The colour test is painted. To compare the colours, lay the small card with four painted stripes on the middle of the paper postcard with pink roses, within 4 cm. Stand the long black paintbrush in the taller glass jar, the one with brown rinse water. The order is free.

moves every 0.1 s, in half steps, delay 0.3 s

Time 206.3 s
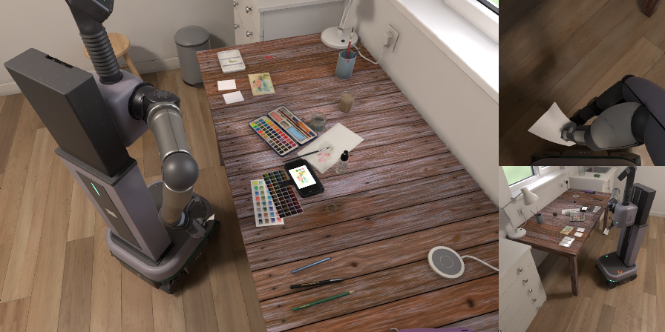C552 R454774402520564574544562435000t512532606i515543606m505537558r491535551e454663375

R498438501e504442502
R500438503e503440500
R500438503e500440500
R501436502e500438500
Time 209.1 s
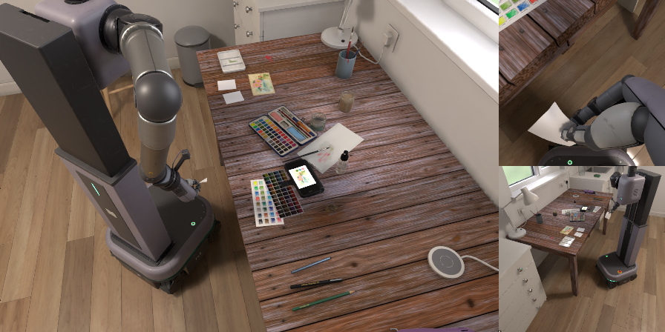C552 R454717402520564574544562435000t512532606i515543606m505537558r491535551e453605375

R506480513507490486500
R512470524510482478500
R520462533512476471500
R527458545513470468500
R535456554513468466500
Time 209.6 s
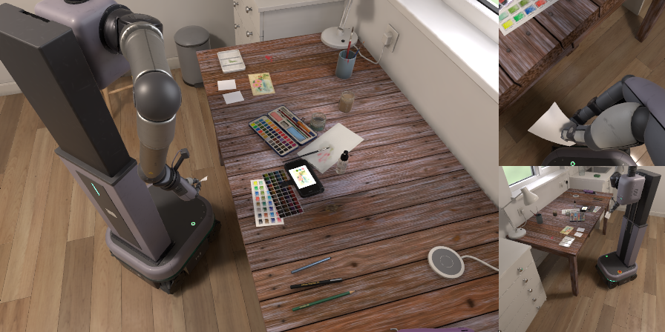C552 R454715403520562576548561437000t512532606i515543606m505537558r491535551e453605375

R543456563511466467500e514492507
R551456572511464467500e518494509
R557458583508464467500e525494511
R563462590507464468500e525496511
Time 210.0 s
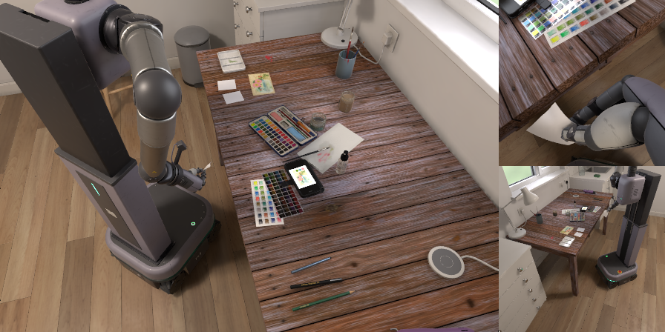C552 R458709409518555582564556448000t512532606i515543606m505537558r491535551e453604375

R567464601504462468500
R570468611501462467500
R569470619500462469500
R570474627497464469500
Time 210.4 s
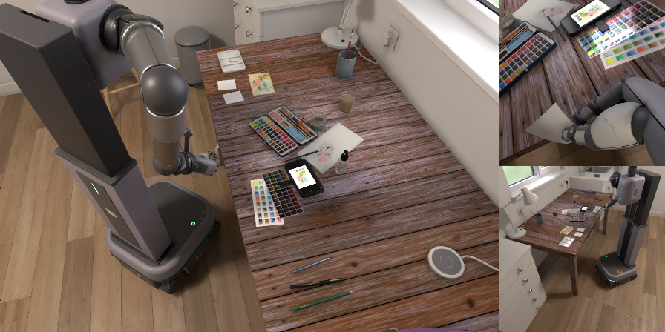C552 R468702423509547588584544468000t512532606i515543606m505537558r491535551e457603377

R568478631495466470500e536526514
R567482635491468471500
R562486636490470472500
R559490638488472471500
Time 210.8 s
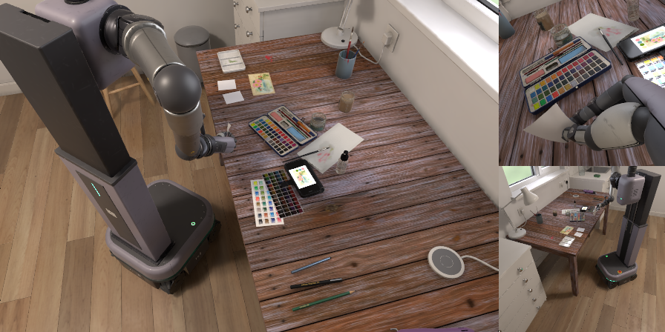C552 R479698442498547588595528487000t511533605i515543606m505537558r491535551e462604379

R555492639485474470500
R552496642484476469500
R546498644483478470500
R542502645481480469500
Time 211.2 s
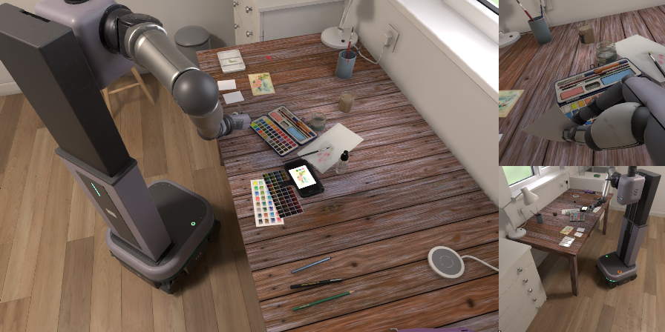C552 R488696460492551586599515500000t511533605i515543606m505537558r491535551e470610383

R536504645480482467500
R533506645480484464500
R528508644478486461500
R523510642478488458500e555526652
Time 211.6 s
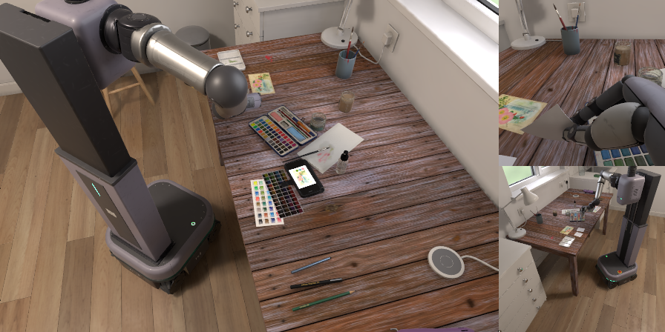C552 R496697485491561579599496514000t511533605i515543606m505537558r491535551e484617396

R518512636478490456500
R514514625480492454500
R508514611481496456500
R503514597483498455500
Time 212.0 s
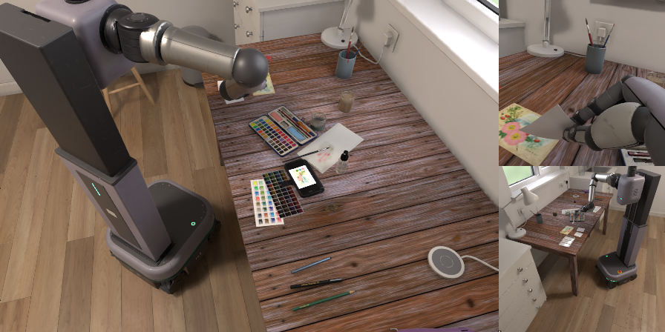C552 R502699508499571571595478523000t511533605i515543606m505537558r491535551e496621419

R502514580486500452500
R499512564488502452500
R498514544491502458500
R496516529494502468500
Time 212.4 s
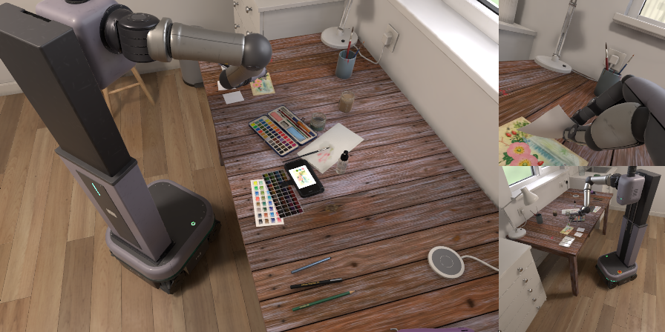C552 R504701525516576563586458529000t510533605i515543606m505537558r491535551e499625441

R497528515496502480500
R498536507
R497530503
hold
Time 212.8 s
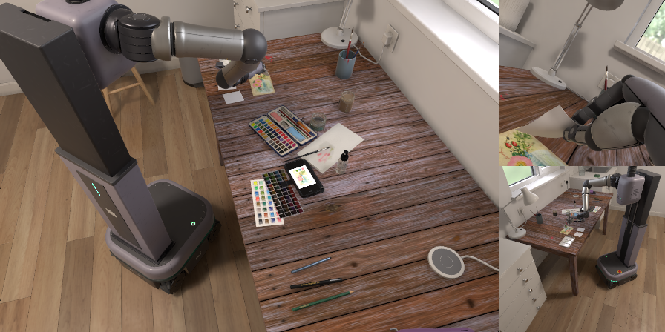C552 R504704532533573560575442531000t510533605i515543606m505537558r491535551e497629455

hold
hold
hold
R497506497
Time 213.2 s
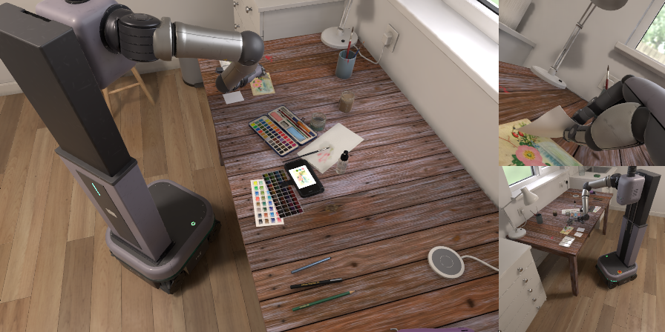C552 R505708533535573559573440531000t510533605i515543606m505537558r491535551e495633459

R496514495t503504499i500498499m500500501r500500501
R495520494t503497499i499505500m500500503r500499503
R495522494t502493499i498510500m500500505r500499504
R494522492t502492499i498510499r500499504
R494522492i499508500
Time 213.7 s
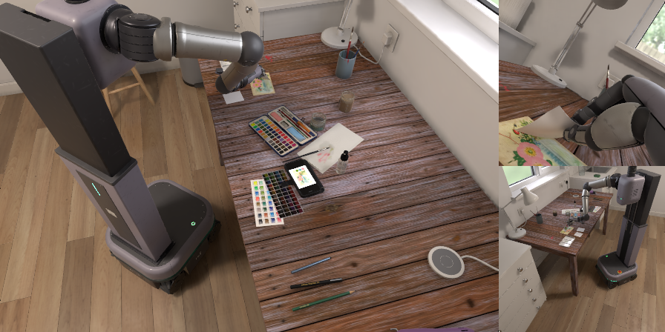C552 R504709532535573559573440531000t510533605i515543606m505537558r491535551e494634459

R494522492i499503500
R493522495
R495516497
Re497510497
